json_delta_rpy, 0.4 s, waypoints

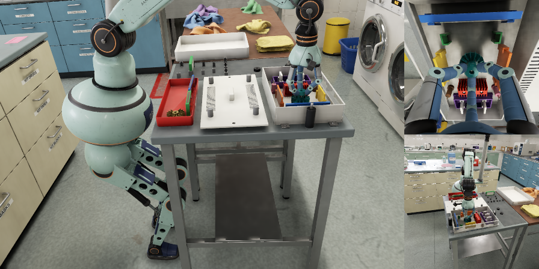R 572 -175 52, 0 0 -100, -82 57 0, 21, tips 0 -18 146, 17 10 146, -16 9 146. Base. Camera 276 -1119 513, -3 84 -54, 100 -1 -7

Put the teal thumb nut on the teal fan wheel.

{"arm": {"position": {"x": 0.1, "y": -0.1, "z": -4.8}, "rotation": {"roll": 0.0, "pitch": 0.0, "yaw": -52.3}, "grip": 0.04, "thumb": {"thumb_x": 0.0, "thumb_y": 8.6, "thumb_z": -3.7}, "index": {"index_x": -10.9, "index_y": -6.1, "index_z": -5.3}, "middle": {"middle_x": 10.9, "middle_y": -7.8, "middle_z": -6.3}}, "base": {"forward": -0.2, "left": 0.1, "turn_left": 0.0}}
